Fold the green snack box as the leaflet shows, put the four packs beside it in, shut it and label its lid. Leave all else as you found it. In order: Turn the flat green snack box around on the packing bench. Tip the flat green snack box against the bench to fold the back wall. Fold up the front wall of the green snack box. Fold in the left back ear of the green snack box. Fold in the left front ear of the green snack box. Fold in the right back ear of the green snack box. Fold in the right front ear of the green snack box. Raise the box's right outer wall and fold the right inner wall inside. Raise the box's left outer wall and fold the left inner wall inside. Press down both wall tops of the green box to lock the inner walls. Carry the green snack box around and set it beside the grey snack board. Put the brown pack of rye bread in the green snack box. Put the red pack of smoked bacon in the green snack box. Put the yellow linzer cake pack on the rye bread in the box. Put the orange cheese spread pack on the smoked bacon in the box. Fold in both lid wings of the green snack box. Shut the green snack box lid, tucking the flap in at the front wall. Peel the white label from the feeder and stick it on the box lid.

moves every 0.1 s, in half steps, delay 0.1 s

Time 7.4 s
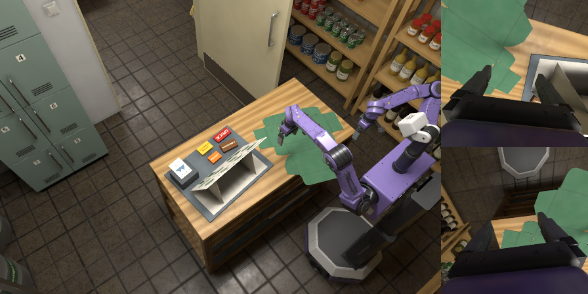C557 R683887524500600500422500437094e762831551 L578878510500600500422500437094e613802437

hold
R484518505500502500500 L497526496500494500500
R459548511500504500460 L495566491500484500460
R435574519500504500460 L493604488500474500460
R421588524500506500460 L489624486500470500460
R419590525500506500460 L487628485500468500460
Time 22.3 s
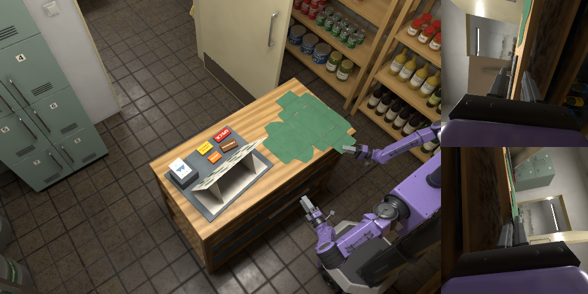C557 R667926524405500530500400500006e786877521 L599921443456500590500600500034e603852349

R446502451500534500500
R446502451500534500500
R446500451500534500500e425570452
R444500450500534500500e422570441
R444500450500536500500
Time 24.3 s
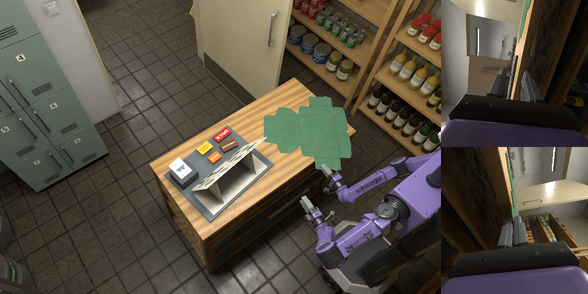C557 R634927496451500587500400500006e735907482 L599921442456500590500600500034e603852349

hold
R500500500
hold
R504500496
R519500471
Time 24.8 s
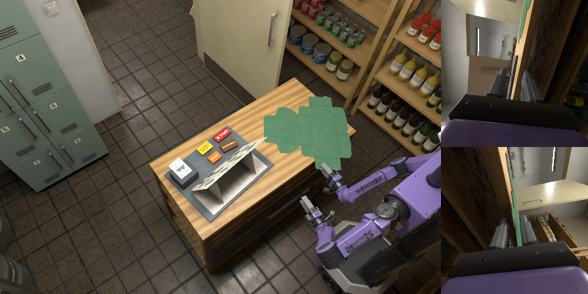C557 R634927496451500587500400500026e735907482 L599921442456500590500600500034e603852349

R537498443
R556484432500496500500e546522485
R571466441500492500508
R584444474500486500500
R596432509502482501500
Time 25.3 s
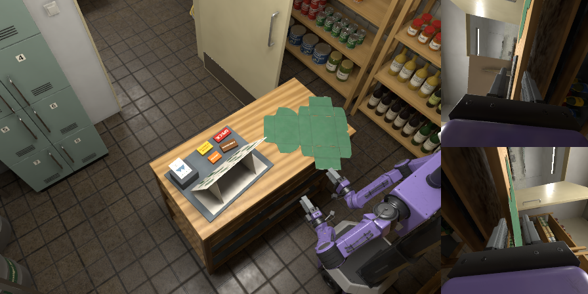C557 R645922485447501585500400501034e745910482 L599921442456500590500600500034e603852350

R603438544502480501500
R605452567502480501500e627462605 L506500505500498500500
R607472582502480501500e631444605 L534500526500490500500
R605486590502482501500e632426598 L567504549500480500500
R605494594502484501500e630410589 L593506568500474500500
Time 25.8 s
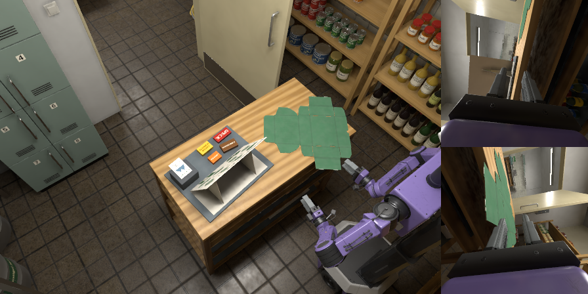C557 R667913497435500576500400500034e772902502 L603920446452499588500600501034e600855356

R606498597500484500500e628394574 L604510574500470500500
R606498597500484500500e627384558 L609510574498470499500
R605498594500484500500e625378540 L608510571498468499500
R603498593500484500500e620376519 L608508571498468499500
R603500593499484502500 L607508573499468497500
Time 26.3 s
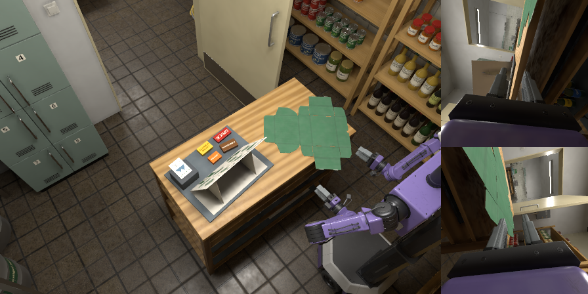C557 R689913516426501567499400500034e798879514 L625922461434499575499600500034e600878385

R605500594499484502500 L607508573499470497500
R606500592500482500500 L609508574498470499500e622632556
R606500592500482500500 L607508573498470499500e644628538
R600500587500484500500 L607508573500470500500e667616527
R572500562500490500500 L605508572500470500500e676592537
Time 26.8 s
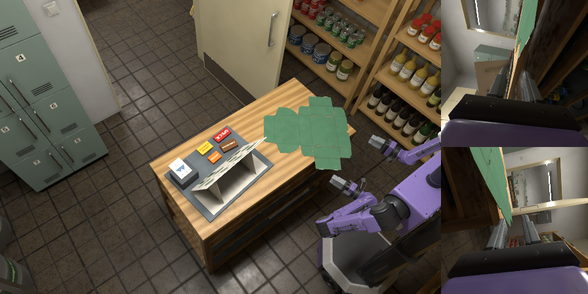C557 R711913536418500557500400500034e817855508 L648924477419500559500600500034e626905397

L604506574500472500500e683568545
L600506578499472502500e681540558
R501500503 L585508580499474502500
L529508572499482502500
L469506563500490500500
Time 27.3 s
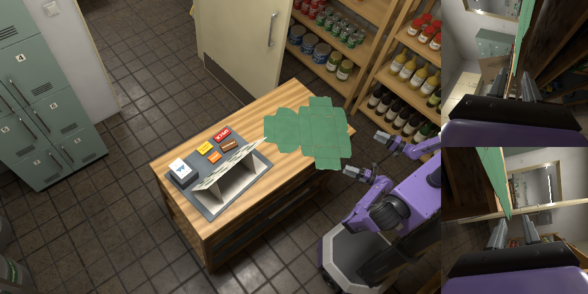C557 R716913540417500556500400500034e819852506 L667926492408500540500600500034e661913409

L426504551
L419502538
L444500524
hold
hold
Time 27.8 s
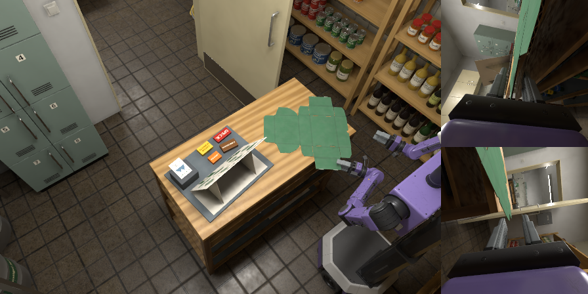C557 R716913540417500556500400500034e819852506 L654927500408500538500600500034e654910415

hold
hold
L498500499500500500466
hold
hold
